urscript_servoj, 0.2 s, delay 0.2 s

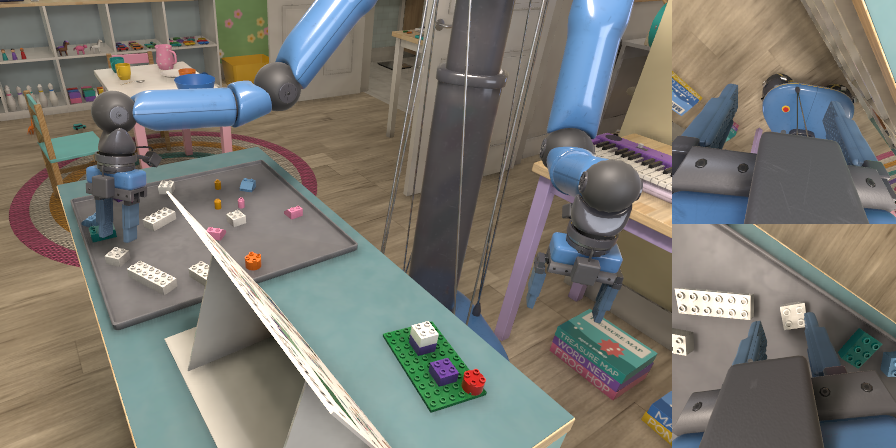R joints 40 37 59 10 -84 -41, 570 -580 873, 26 1 -97, 1 -100 0, 43. L joints 2 10 100 0 -110 -2, 491 227 866, 0 0 -100, 0 -100 0, 94. Torso joints 700. Base. Camera 1198 21 1394, -82 -23 -53, -29 96 4
servoj([0.7035, 0.6387, 1.0298, 0.1761, -1.4712, -0.7164]) # right
rq_move(138) # right
servoj([0.0292, 0.1764, 1.7477, 0.0003, -1.9240, -0.0291]) # left
rq_move(0) # left
set_torso([0.700])
set_base([0.000, 0.000, 0.0000])

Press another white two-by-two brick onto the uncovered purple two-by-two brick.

servoj([0.7084, 0.6733, 0.9449, 0.1677, -1.4202, -0.7186]) # right
set_base([0.000, 0.000, 0.0001])
